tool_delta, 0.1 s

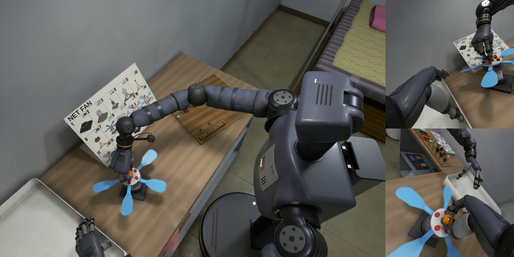R -221 935 411, 0 100 0, -18 0 -98, 20, tips 14 29 124, 24 64 125, 6 65 125, -10 40 60, -21 40 54. L -292 937 181, -10 82 56, 60 50 -62, 96, tips 15 12 123, 21 -106 124, 4 -106 125, -13 -107 122, -28 -104 102. Base. Camera 1088, 4 82 57, 100 -5 0

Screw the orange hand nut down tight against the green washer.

R501499504500500542485t504523492i498489497m500491496r500501498l500501498 L500500501500500500500 B500500500
